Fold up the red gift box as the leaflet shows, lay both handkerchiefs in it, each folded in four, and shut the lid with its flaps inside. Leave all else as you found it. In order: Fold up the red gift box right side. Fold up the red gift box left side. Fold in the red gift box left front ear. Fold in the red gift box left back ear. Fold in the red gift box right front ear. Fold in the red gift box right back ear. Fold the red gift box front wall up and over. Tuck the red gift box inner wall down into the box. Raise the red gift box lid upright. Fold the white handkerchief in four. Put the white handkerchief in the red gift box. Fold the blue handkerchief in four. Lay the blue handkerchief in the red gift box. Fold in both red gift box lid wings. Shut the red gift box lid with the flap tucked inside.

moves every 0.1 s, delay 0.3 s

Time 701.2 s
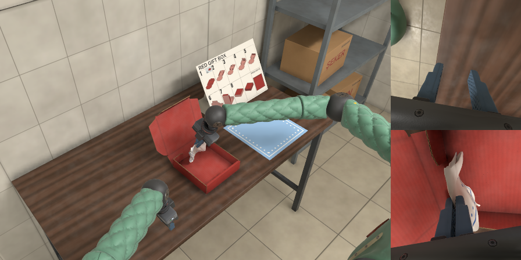C543 R503781529466592519565537433003e648725527 L477781429512598513432499573038e451680305

R502503499503500503500
R503504498504500504500
R503504497504500504500
R504505496504500504500
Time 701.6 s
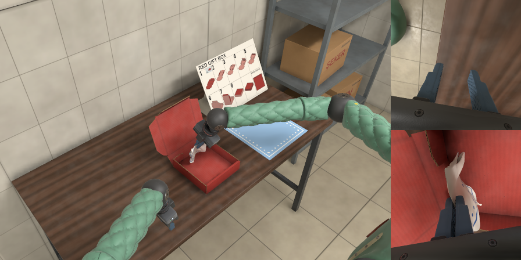C543 R503782529463590522563542435003e649726527 L477781429512598513432499573038e451680305

R505504496504500504500
R507504494504500504500
R508504493503500503500e504504499
R508505492502500502500
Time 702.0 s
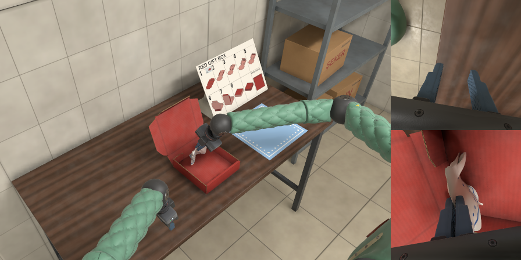C543 R504784527458587527561549438003e652728527 L477781429512598513432499573038e451680305

R508506492
R509507491500500501500
R509506492
R509506493
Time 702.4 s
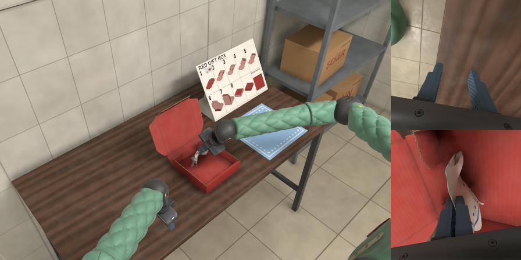C543 R506787525455584531559554440003e656729527 L477780429512598513432499573038e451679305

R509507492
R509508492500500499500
R508507492499500499500
R507507492499500499500
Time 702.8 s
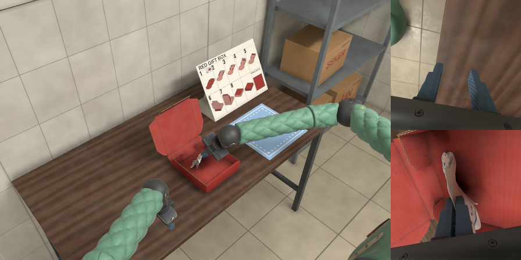C543 R510790522454584531558554439003e659732526 L477781429512598513432499573038e451680305

R507507493499500498500
R507507493498500498500
R507506493
R507506494499500499500
